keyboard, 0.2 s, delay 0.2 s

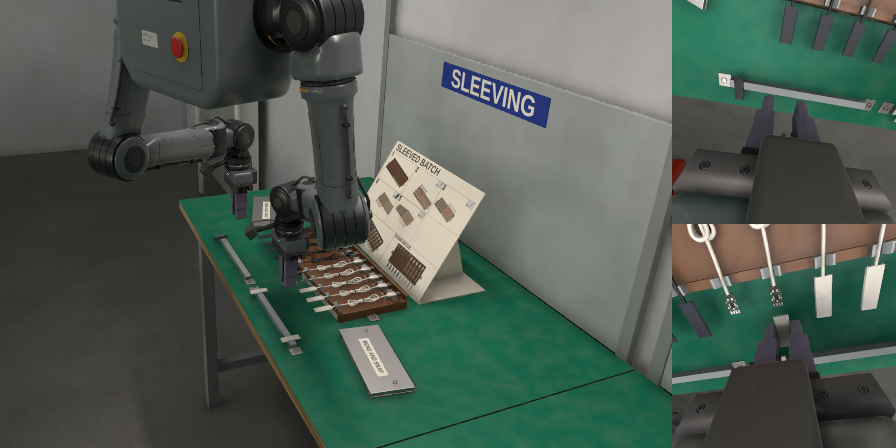R -82 770 1373, 0 100 0, 41 0 -91, 15. L -226 693 1588, 0 100 0, 41 0 -91, 23. Base. Camera 809, 2 41 91, 100 -4 0

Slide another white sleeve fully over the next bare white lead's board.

R> w1 x15
